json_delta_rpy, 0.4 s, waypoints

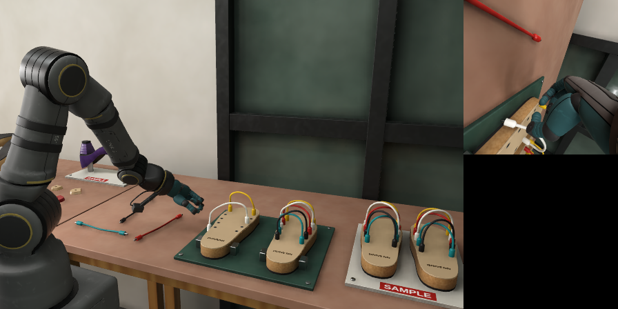R 446 -156 56, 7 -81 -58, 97 19 -14, 8, tips 14 24 90, 15 52 90, 5 37 62. Base. Camera -371 -593 454, 89 38 -26, 39 -92 -1

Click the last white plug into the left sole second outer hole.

{"arm": {"position": {"x": -21.7, "y": -11.8, "z": -19.0}, "rotation": {"roll": -8.1, "pitch": 7.3, "yaw": -2.8}, "grip": 0.12, "thumb": {"thumb_x": 0.0, "thumb_y": 0.0, "thumb_z": 1.0}, "index": {"index_x": -1.0, "index_y": 3.0, "index_z": 1.0}, "middle": {"middle_x": 0.0, "middle_y": 0.0, "middle_z": 0.4}}, "base": {"forward": 0.0, "left": 0.1, "turn_left": 0.0}}
